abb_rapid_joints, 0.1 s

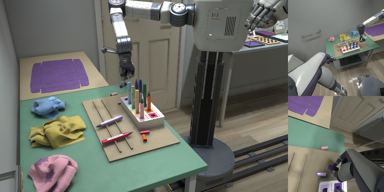R joints 59 102 -83 119 -91 84 17, 279 -500 906, 33 0 -94, -94 -1 -33, 4, tips 15 32 124, 16 58 125, 7 43 69, -10 41 61, -21 40 56. L joints -34 134 60 113 145 -55 5, 401 79 1254, -31 -16 -94, -60 80 6, 96, tips 15 12 123, 21 -106 124, 4 -106 125, -13 -107 122, -28 -104 102. Torso joints 725. Base. Camera 1503 -284 1456, -89 -8 -45, -9 100 0
T_ROB_R: MoveAbsJ [58.6,101.6,-82.5,119.0,-90.8,83.6,16.9], vmax, fine, tool0;
T_ROB_R: g_MoveTo 3.6;
T_ROB_R: Set_thumb [15.1,32.1,124.4];
T_ROB_R: Set_index [16.1,57.9,125.4];
T_ROB_R: Set_middle [6.7,43.3,69.1];
T_ROB_R: Set_ring [-9.9,40.8,61.2];
T_ROB_R: Set_little [-20.8,39.9,55.5];
T_ROB_L: MoveAbsJ [-34.2,133.5,60.1,112.5,145.4,-55.3,5.0], vmax, fine, tool0;
T_ROB_L: g_MoveTo 96.0;
T_ROB_L: Set_thumb [15.0,12.0,123.1];
T_ROB_L: Set_index [21.1,-105.6,124.2];
T_ROB_L: Set_middle [4.0,-106.2,125.3];
T_ROB_L: Set_ring [-12.5,-106.9,121.5];
T_ROB_L: Set_little [-28.1,-104.4,102.2];
Set_torso [725.2];
Set_base [0.0,0.0,0.0];

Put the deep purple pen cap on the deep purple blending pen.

T_ROB_R: MoveAbsJ [60.3,103.6,-81.8,116.4,-81.0,81.8,14.4], vmax, fine, tool0;
T_ROB_R: g_MoveTo 0.0;
T_ROB_R: Set_thumb [15.6,37.1,122.7];
T_ROB_R: Set_index [16.6,52.7,124.2];
T_ROB_R: Set_middle [6.6,43.2,69.3];
T_ROB_R: Set_ring [-10.1,40.7,61.0];
T_ROB_R: Set_little [-20.3,39.9,55.6];
